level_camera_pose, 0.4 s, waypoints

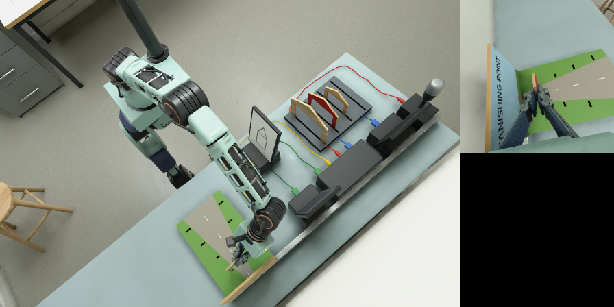R -165 1064 62, -43 83 -35, -63 0 78, 5. Base. Camera 1185, -16 92 37, 98 18 0
R459766266457583465437500578005 B500500500

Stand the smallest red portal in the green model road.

R459771266457583465437500578000
